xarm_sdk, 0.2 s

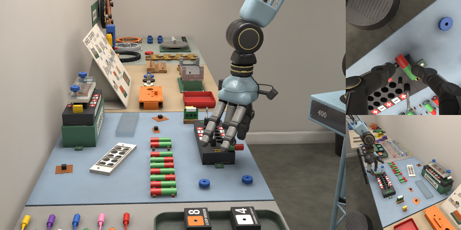R 442 -89 84, 2 1 -100, 86 52 2, 27, tips 0 -26 176, 30 125 157, 0 24 178, -30 125 157. Camera 1043 862 558, -37 -86 -35, -92 39 0
arm.set_servo_cartesian([442.4, -88.9, 83.6, 179.0, 0.1, 121.0])
arm.set_gripper_position(153)
arm.move_thumb(0.0, -26.2, 175.8)
arm.move_index(30.3, 125.1, 156.6)
arm.move_middle(0.0, 24.5, 177.9)
arm.move_ring(-30.3, 125.2, 156.6)

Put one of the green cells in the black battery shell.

arm.set_servo_cartesian([438.8, -87.5, 83.9, 178.8, -0.4, 139.5])
arm.set_gripper_position(137)
arm.move_thumb(0.0, -24.5, 175.3)
arm.move_index(30.3, 123.6, 158.2)
arm.move_middle(0.0, 20.4, 176.9)
arm.move_ring(-30.3, 123.6, 158.2)
